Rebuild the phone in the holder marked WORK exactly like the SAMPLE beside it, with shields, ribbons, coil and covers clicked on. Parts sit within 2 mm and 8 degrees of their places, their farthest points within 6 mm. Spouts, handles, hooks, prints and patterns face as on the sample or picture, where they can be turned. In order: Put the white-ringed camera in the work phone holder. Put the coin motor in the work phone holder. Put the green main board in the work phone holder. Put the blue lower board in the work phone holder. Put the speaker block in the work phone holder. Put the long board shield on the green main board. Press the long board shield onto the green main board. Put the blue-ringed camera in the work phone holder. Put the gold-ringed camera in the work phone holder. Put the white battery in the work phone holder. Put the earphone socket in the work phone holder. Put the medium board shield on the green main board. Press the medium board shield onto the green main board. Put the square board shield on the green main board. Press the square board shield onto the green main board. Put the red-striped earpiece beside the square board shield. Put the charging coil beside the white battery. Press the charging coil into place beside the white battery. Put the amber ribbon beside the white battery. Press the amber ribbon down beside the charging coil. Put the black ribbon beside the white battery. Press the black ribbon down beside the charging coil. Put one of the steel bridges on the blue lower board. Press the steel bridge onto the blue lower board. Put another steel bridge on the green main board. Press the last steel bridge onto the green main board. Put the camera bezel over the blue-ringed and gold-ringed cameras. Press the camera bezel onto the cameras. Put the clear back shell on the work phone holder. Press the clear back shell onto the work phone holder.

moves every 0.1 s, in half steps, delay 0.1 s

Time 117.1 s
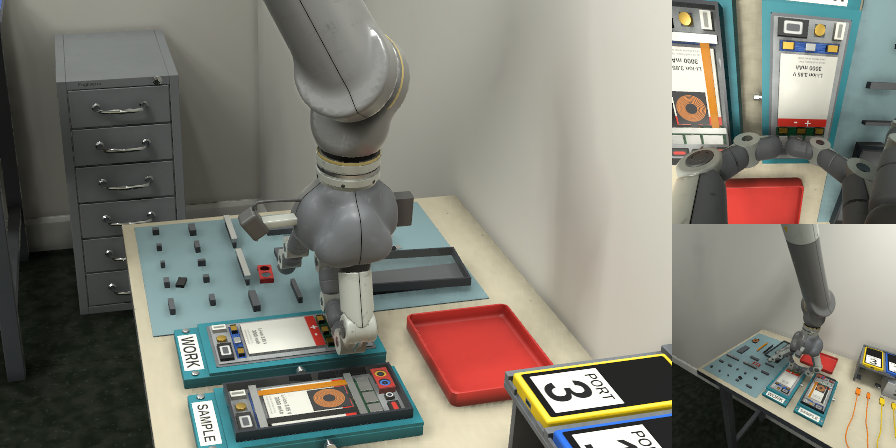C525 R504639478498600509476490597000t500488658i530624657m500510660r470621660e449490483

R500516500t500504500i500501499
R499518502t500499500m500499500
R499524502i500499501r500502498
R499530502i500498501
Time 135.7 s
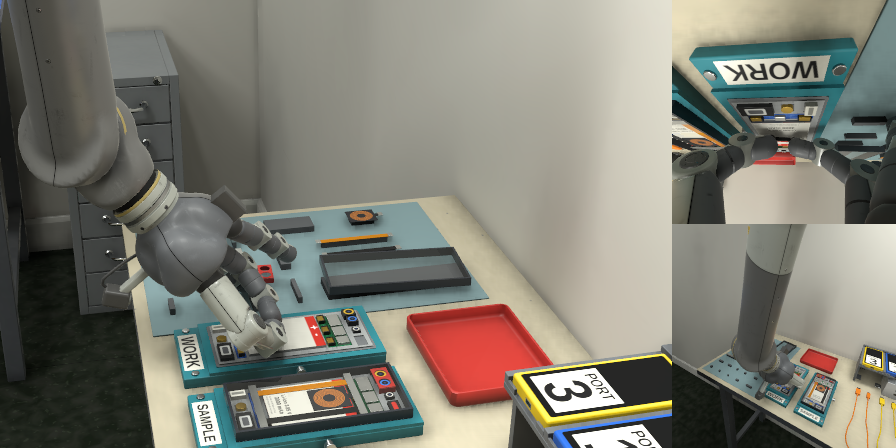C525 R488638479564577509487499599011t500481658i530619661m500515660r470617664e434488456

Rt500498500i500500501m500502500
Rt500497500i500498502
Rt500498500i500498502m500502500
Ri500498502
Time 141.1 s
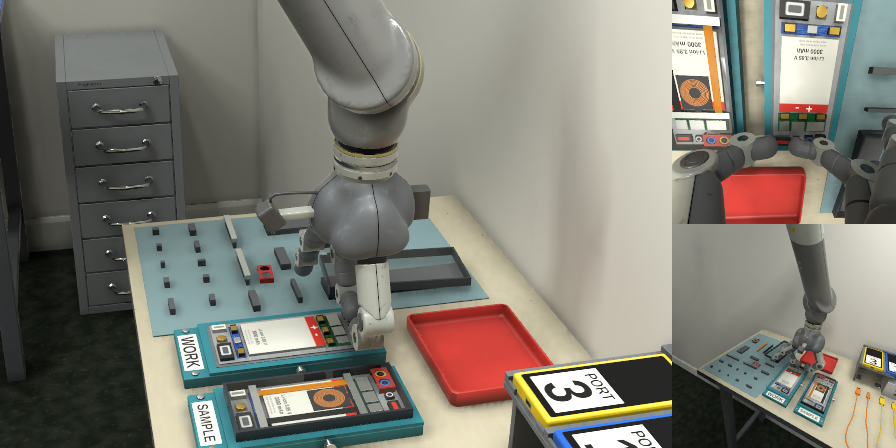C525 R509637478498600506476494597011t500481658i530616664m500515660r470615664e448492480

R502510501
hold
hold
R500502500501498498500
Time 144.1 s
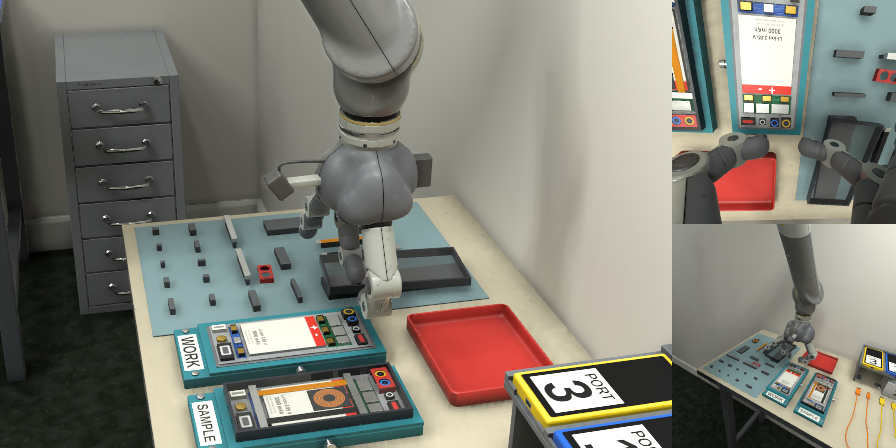C525 R510633496499600504475496597031t500472658i530624657m500526660r470625657e450486493

R503500605497500500500
R503500605
R505500603498500499500
R503500605
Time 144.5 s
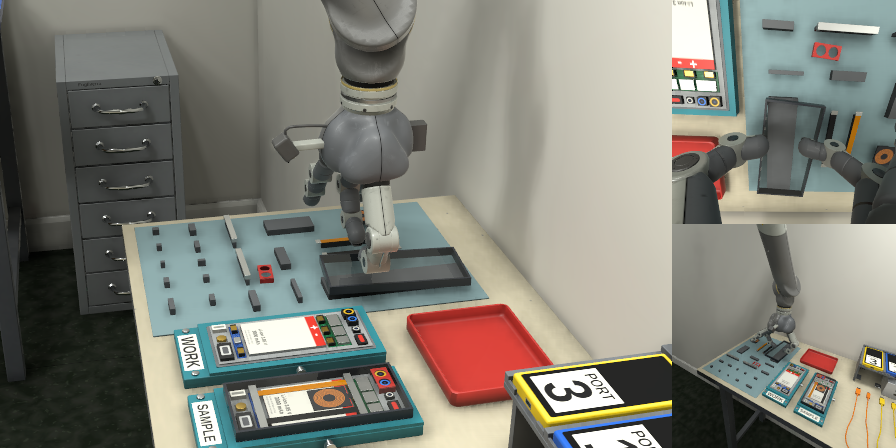C525 R510633519499600503475497597031t500472658i530624657m500526660r470625657e451486509

R503500605497500500500
R503500602497500500500e497510578
R502502593498500499500
R501506582498500499500
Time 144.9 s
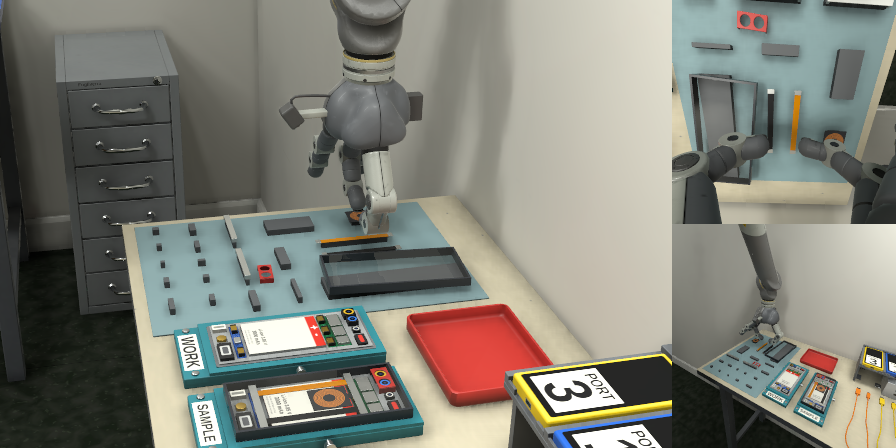C525 R511633544500600501476499597031t500472658i530624657m500526660r470625657e451488525

R503512568
R503522549
R501526530500500500500
R500522513
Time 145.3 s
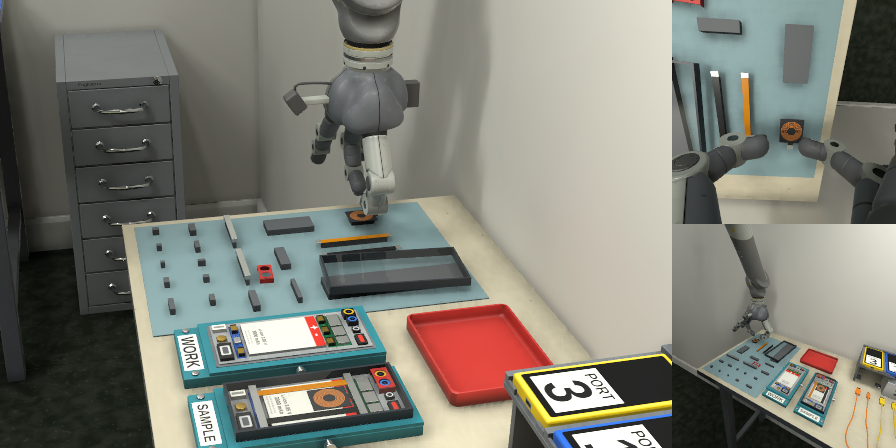C525 R511638556500600500476500597031t500472658i530624657m500526660r470625657e451494533

R500514503
R500506500
hold
hold
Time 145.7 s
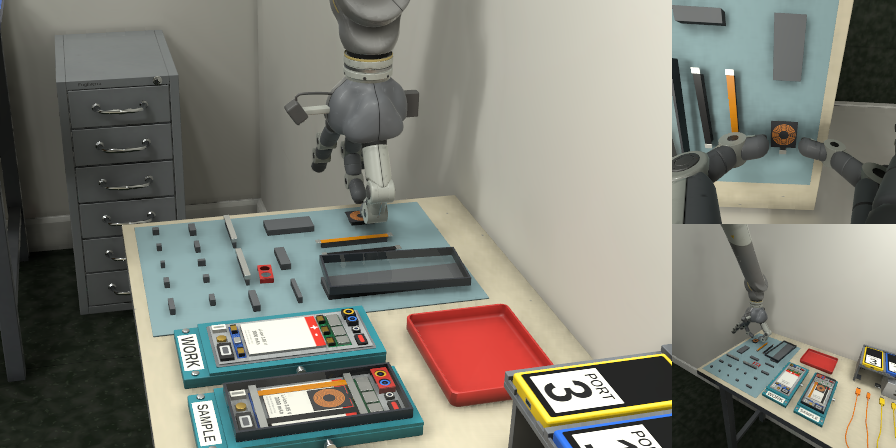C525 R511640556500600500476500597031t500472658i530624657m500526660r470625657e451495533

hold
R503504500
R503510500
R500514500
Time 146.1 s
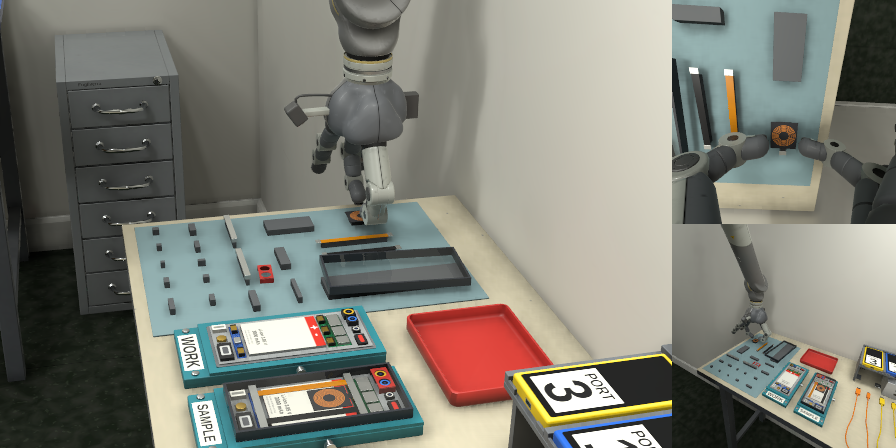C525 R512641556500600500476500597031t500472658i530624657m500526660r470625657e452496533

R500510500
R500504500
hold
hold
hold
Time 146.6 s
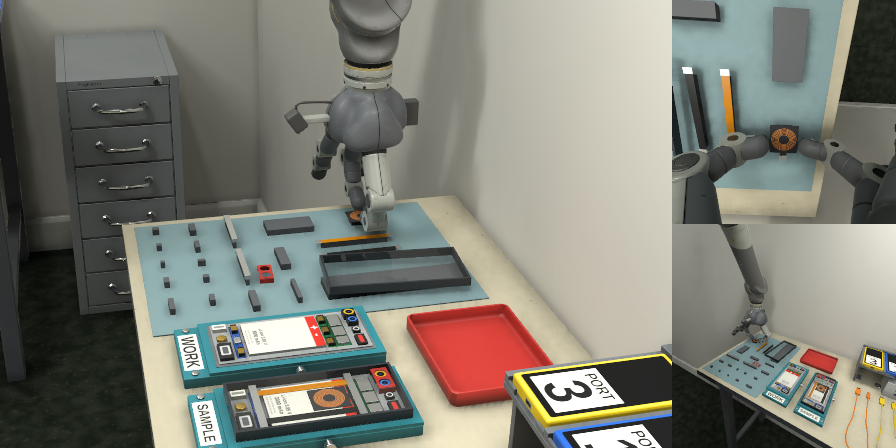C525 R511642556500600500476500597031t500472658i530624657m500526660r470625657e452497533

Rt500507500m500495500
hold
Rm500495500
Rt500499500m500499500
Ri500499502r500499501
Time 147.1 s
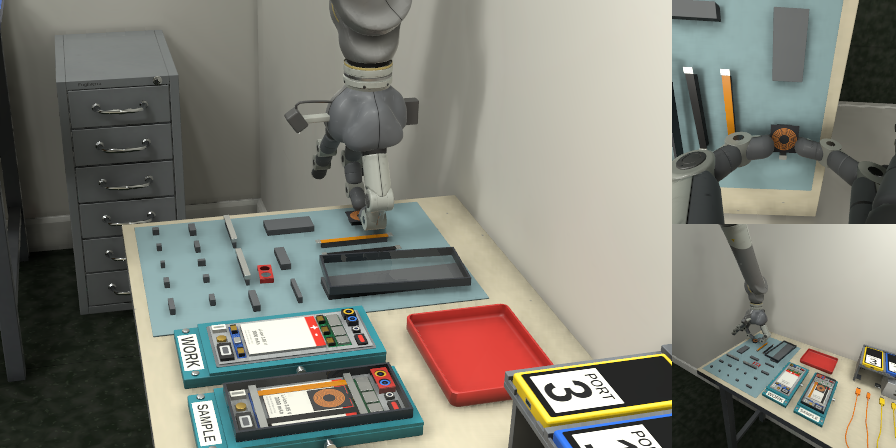C525 R511642556500600500476500597022t500477658i530624657m500522660r470624657e452497533

Ri500498502r500498502
R500494500t500500499i500497503m500499500
R500482500i500497503
R498470490t500501500
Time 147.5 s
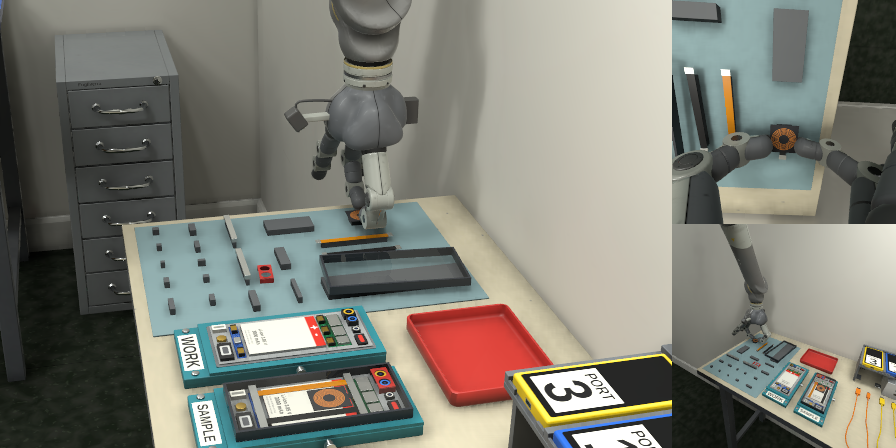C525 R511639556500600500476500597022t500476657i530622659m500521660r470623659e452496533

R493462471
R488466446t500505500i500503497m500495500r500502498
R482480419t500505500
R479492404t500499500m500499500
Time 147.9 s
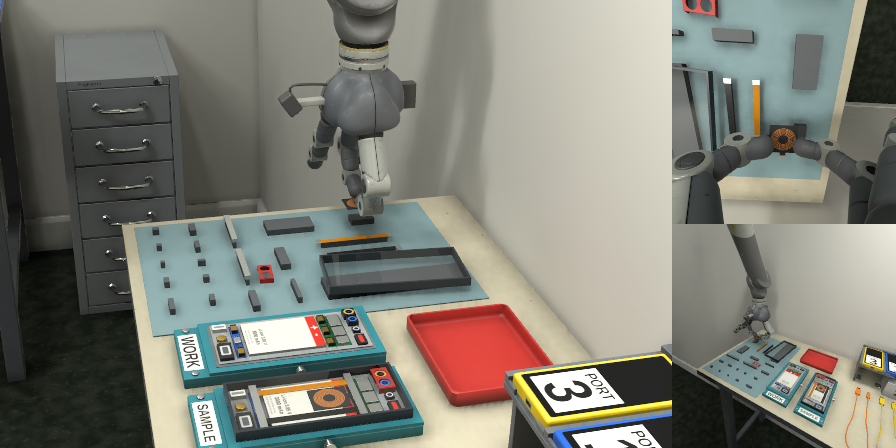C525 R509634545500600500476500597019t500478658i530622660m500520661r470623659e450487526

R479496398t500501500i500502498m500498499r500501499
R476500398t500501499i500501499r500501499
R476500398r500501499
R477500397r500501499
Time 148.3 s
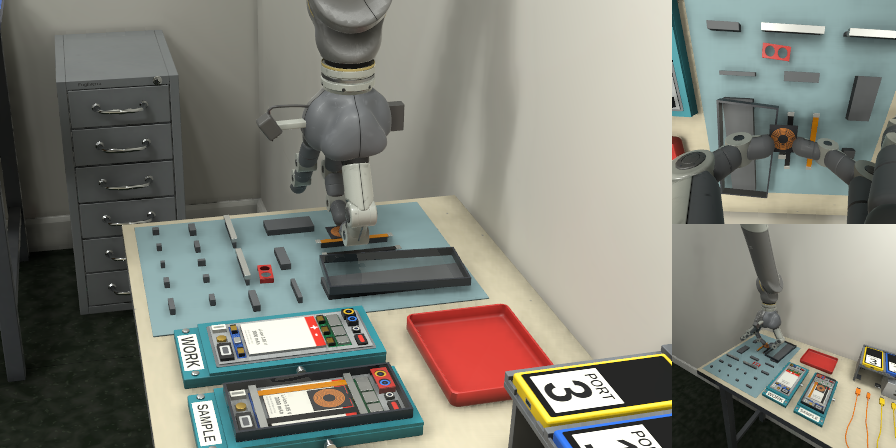C525 R503633520500600500476500597019t500477658i530620661m500520661r470621660e450482512

R477498397
R476500398
R477500400
R481500405
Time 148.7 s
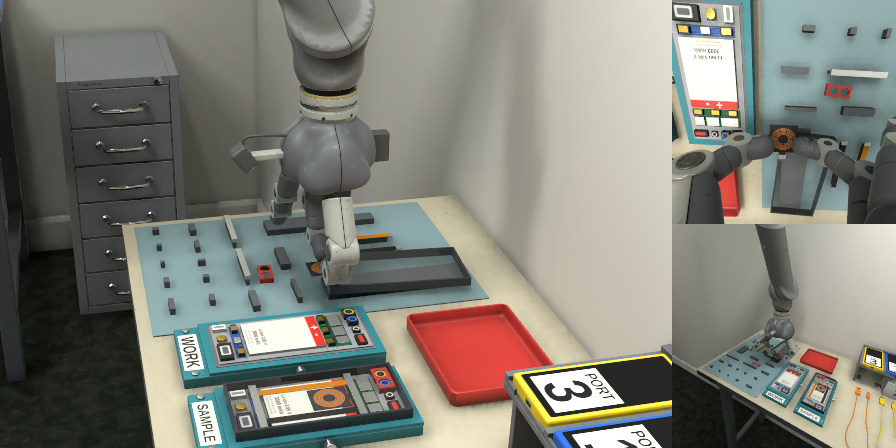C525 R498633497500600500476500597019t500477658i530620661m500520661r470620661e448480496

R482504416
R483508431
R488512446
R493516462
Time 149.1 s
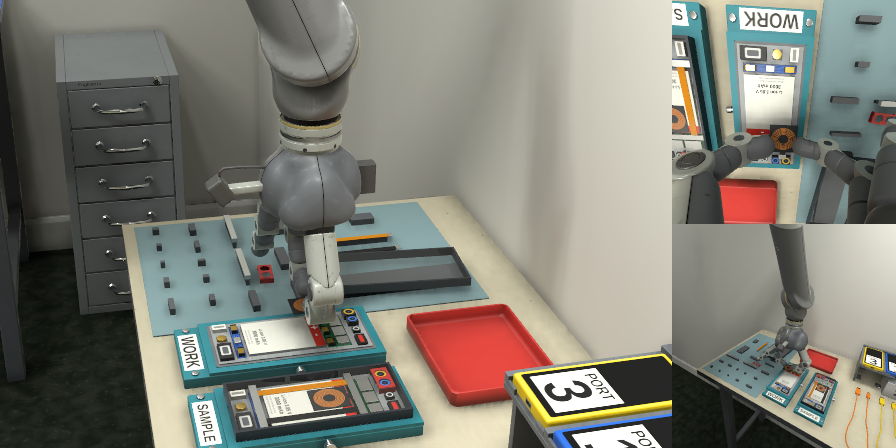C525 R495635484500600500476500597019t500477658i530620661m500520661r470620661e446480486

R497518482
R498516496
hold
hold
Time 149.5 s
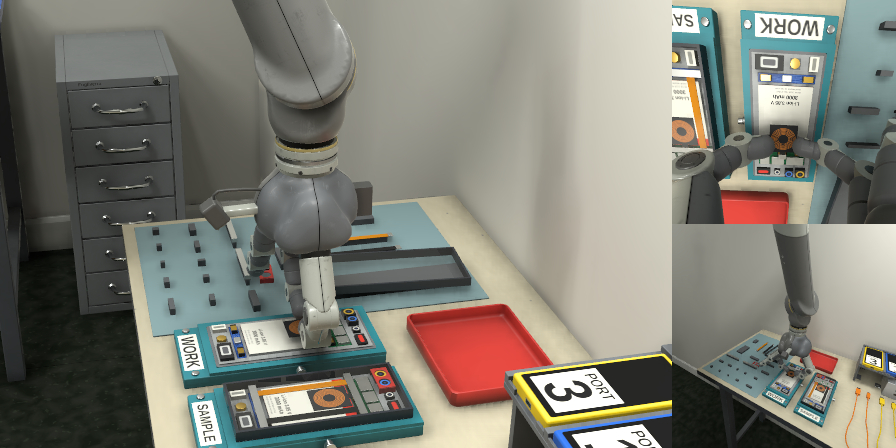C525 R495638481500600500476500597019t500477658i530620661m500520661r470620661e446483484

hold
hold
R498502499
R497504497
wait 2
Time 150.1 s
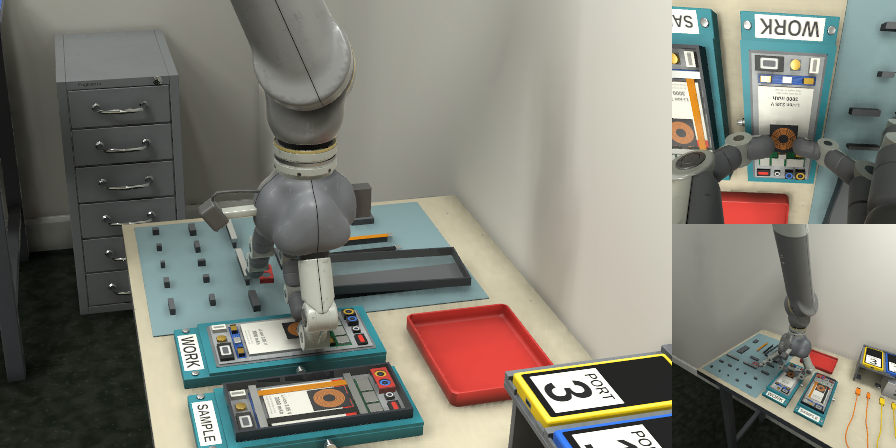C525 R495639481500600500476500597019t500477658i530620661m500520661r470620661e446483484

hold
Ri500503497m500499499r500503497
Rt500498500i500504496m500501499r500504496
Rt500496500i500505496m500504500r500505496
Ri500503497m500505500
R499500502t500497500i500503497
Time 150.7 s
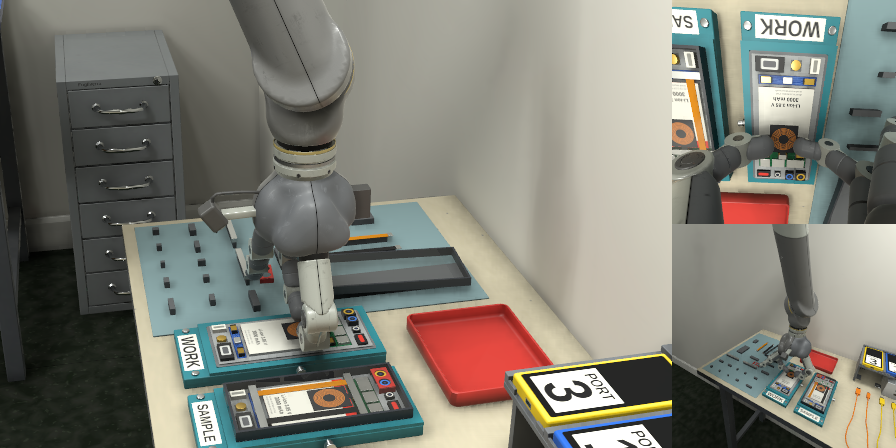C525 R495639481500600500476500597023t500475658i530620661m500522660r470622660e446483484

Ri500505496
Ri500505496
hold
R500496500i500503497
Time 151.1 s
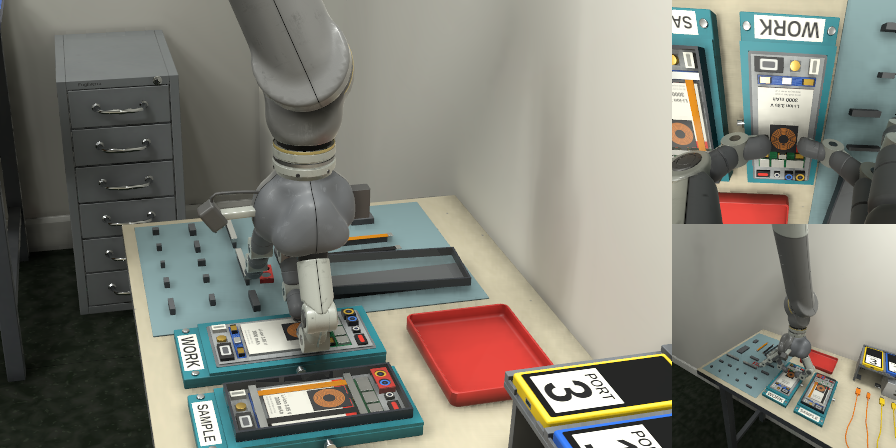C525 R494639481500600500476500597028t500473658i530623659m500525660r470625657e446483484

R500490500i500502498
R500488500
Re501494508
hold
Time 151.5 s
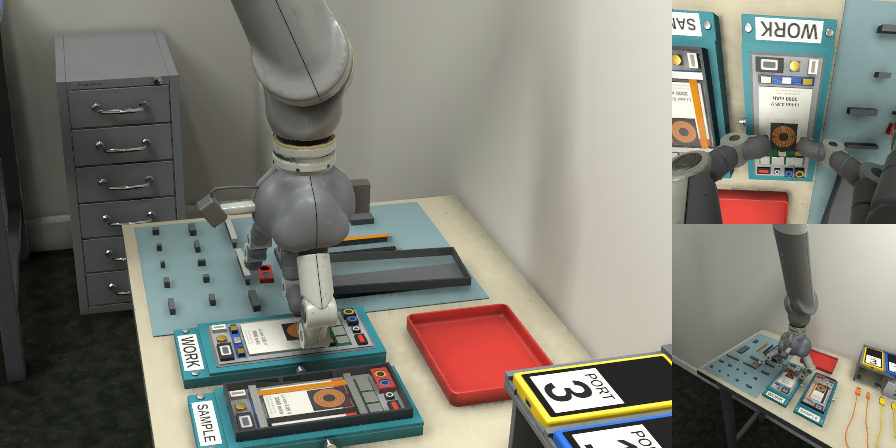C525 R494637481500600500476500597029t500473658i530624657m500525660r470625657e446481485

hold
hold
R502502501t500505500m500495500
hold
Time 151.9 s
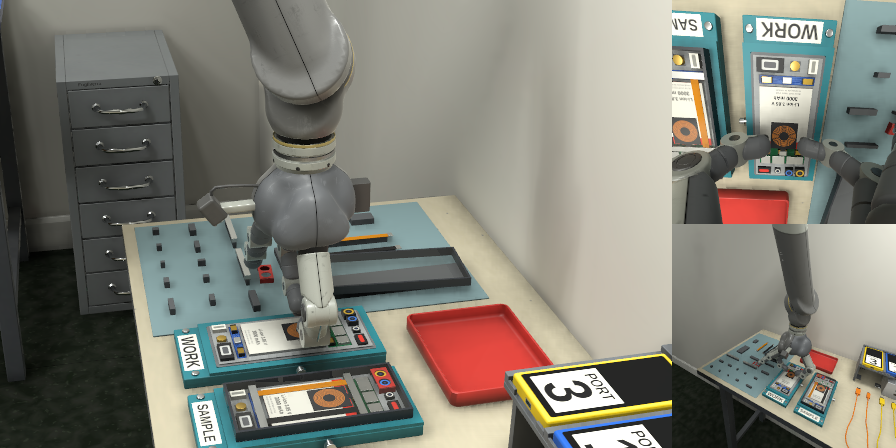C525 R495637481500600500476500597027t500474658i530625657m500524660r470625657e446482485

R504504501m500495500
R503504500503500500500t500503500m500495500
R502504501t500503500m500495500
R500506500t500503500m500495500
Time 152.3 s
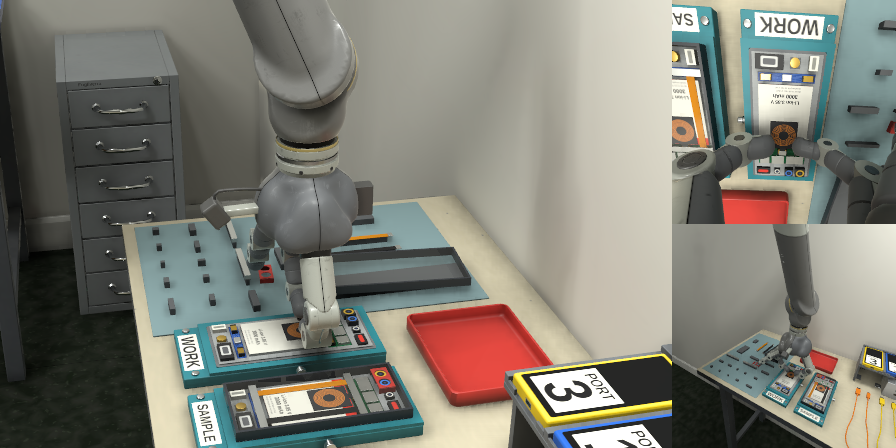C525 R495638481500600501476499597015t500479658i530625657m500517660r470625657e446483484

R500510500t500504500m500495500
R500514500t500504500m500495500
R498518499t500504500m500495500
R497526500m500495500
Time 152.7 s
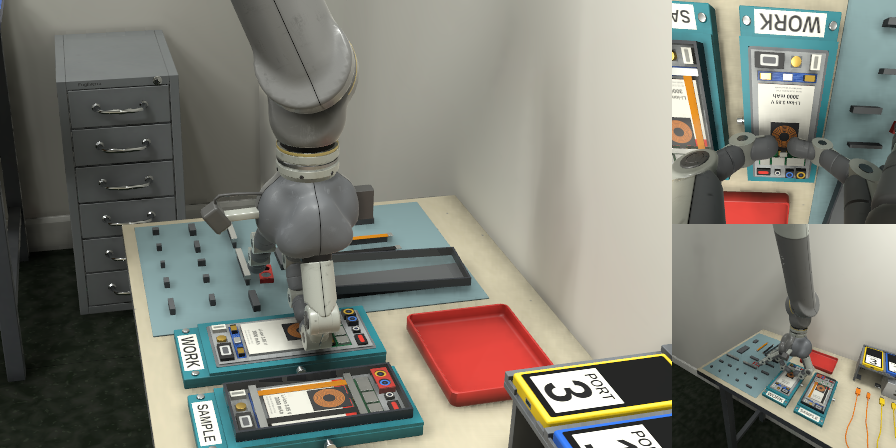C525 R495639481500600501476499597006t500482657i530625657m500512659r470625657e447484484

R499530502t500503501
R497532503t500503501
R497532503
R496532505
